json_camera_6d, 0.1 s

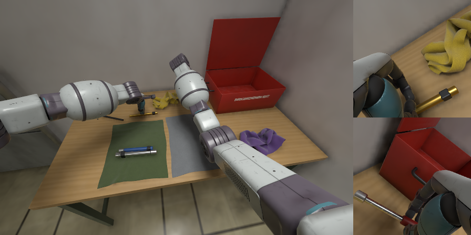R 119 -166 904, 1 70 72, 94 -26 24, 12, tips 22 41 153, 30 73 154, 6 74 154. L -216 -40 868, 0 71 71, 22 69 -69, 0, tips 24 -48 133, 28 -65 135, 9 -55 87. Base. Head -12 45. Camera 1420, 0 -71 -71
{"right": {"position": [0.119, -0.166, 0.904], "rotation": [-0.351, -0.670, 0.654, 0.936, -0.258, 0.238], "gripper": 0.012, "thumb": [0.022, 0.041, 0.153], "index": [0.030, 0.073, 0.154], "middle": [0.006, 0.074, 0.154]}, "left": {"position": [-0.216, -0.040, 0.868], "rotation": [0.976, -0.152, 0.156, 0.217, 0.692, -0.688], "gripper": 0.000, "thumb": [0.024, -0.048, 0.133], "index": [0.028, -0.065, 0.135], "middle": [0.009, -0.055, 0.087]}, "base": [0.000, 0.000, 0.000], "head": [-0.211, 0.786]}

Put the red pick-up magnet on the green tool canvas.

{"right": {"position": [0.112, -0.172, 0.887], "rotation": [-0.485, -0.621, 0.616, 0.874, -0.351, 0.336], "gripper": 0.000, "thumb": [0.023, 0.058, 0.148], "index": [0.030, 0.063, 0.151], "middle": [0.006, 0.068, 0.152]}, "left": {"position": [-0.215, -0.040, 0.868], "rotation": [0.976, -0.152, 0.156, 0.217, 0.692, -0.688], "gripper": 0.000, "thumb": [0.024, -0.050, 0.132], "index": [0.028, -0.063, 0.135], "middle": [0.009, -0.055, 0.085]}, "base": [0.000, 0.000, 0.000], "head": [-0.212, 0.786]}
